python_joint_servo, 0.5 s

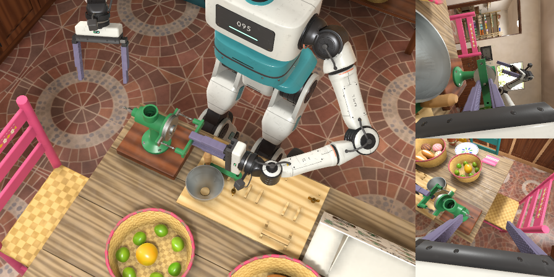R joints 63 61 -26 114 -94 102 18, 477 -293 279, 43 25 -87, 44 -90 -5, 128. L joints 32 46 -48 100 -38 45 1, 453 19 165, 11 -99 -1, 0 -1 100, 22. Torso joints 316. Base. Camera 1127 524 1664, -41 -27 -87, -55 84 -1
right.servo_j([1.103, 1.068, -0.460, 1.985, -1.642, 1.785, 0.312])
right.gripper.move(0.128)
left.servo_j([0.563, 0.794, -0.831, 1.740, -0.665, 0.783, 0.023])
left.gripper.move(0.022)
torso.move(0.316)
base.move(0.000, 0.000, 0.000)

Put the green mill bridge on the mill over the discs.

left.servo_j([0.568, 0.785, -0.838, 1.740, -0.671, 0.775, 0.027])
left.gripper.move(0.000)
